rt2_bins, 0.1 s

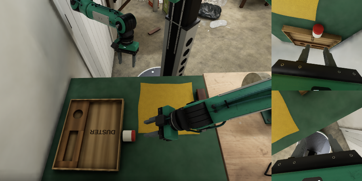R 347 36 107, 21 12 -97, 50 -87 0, 65. L 509 374 137, 54 -49 -68, 67 74 -1, 40. Base. Camera 629 514 732, -28 -43 -86, -76 64 -7

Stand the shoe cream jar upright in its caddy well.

0 128 128 128 128 128 128 104 132 124 120 128 128 128 90 128 128 128
